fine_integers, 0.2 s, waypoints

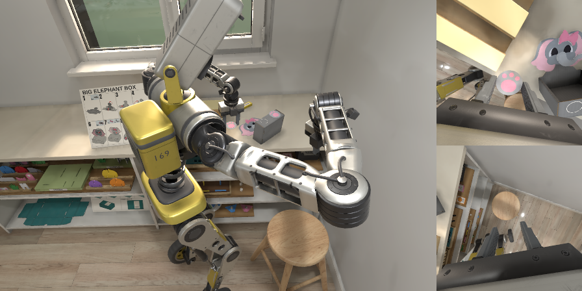R 373 -289 318, 21 0 -98, 0 -100 0, 46. L 364 223 125, 0 4 -100, 96 -28 -1, 53. Base. Camera -195 -650 923, 36 65 -67, 85 -52 -5
37253,-28930,31827,-31242,-47,-3289,4640,36386,22335,12515,-24860,-18697,-271,5303,0,0,0

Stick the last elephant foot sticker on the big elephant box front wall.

37255,-28941,31787,-31236,-46,-3278,4640,44407,18668,15880,-21533,-22139,-702,4994,-2,2,-1
